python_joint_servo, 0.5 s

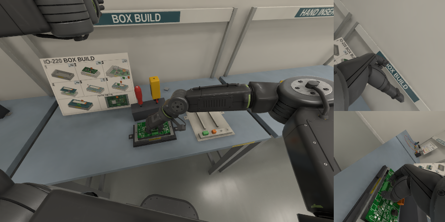R joints 97 15 -106 104 107 -38 -33, 387 113 63, 11 5 -99, -35 94 0, 13, tips 13 21 104, 13 57 105, 6 38 53, -9 36 47, -18 35 43. L joints 156 56 -127 124 -139 72 0, 543 246 483, 93 -37 -1, -37 -93 4, 81, tips 13 10 103, 18 -89 104, 3 -89 105, -11 -90 102, -24 -88 86. Torso joints 678. Base. Camera 132 15 497, 66 11 -74, 17 -99 0
right.servo_j([1.697, 0.260, -1.858, 1.823, 1.862, -0.661, -0.573])
right.gripper.move(0.013)
right.move_thumb(0.013, 0.021, 0.104)
right.move_index(0.013, 0.057, 0.105)
right.move_middle(0.006, 0.038, 0.053)
right.move_ring(-0.009, 0.036, 0.047)
right.move_little(-0.018, 0.035, 0.043)
left.servo_j([2.729, 0.975, -2.215, 2.171, -2.427, 1.256, 0.004])
left.gripper.move(0.081)
left.move_thumb(0.013, 0.010, 0.103)
left.move_index(0.018, -0.089, 0.104)
left.move_middle(0.003, -0.089, 0.105)
left.move_ring(-0.011, -0.090, 0.102)
left.move_little(-0.024, -0.088, 0.086)
torso.move(0.678)
base.move(0.000, 0.000, 0.000)

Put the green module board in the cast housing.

right.servo_j([1.670, 0.252, -1.878, 1.811, 1.833, -0.640, -0.574])
right.gripper.move(0.000)
right.move_thumb(0.014, 0.038, 0.100)
right.move_index(0.015, 0.040, 0.100)
right.move_little(-0.018, 0.034, 0.044)
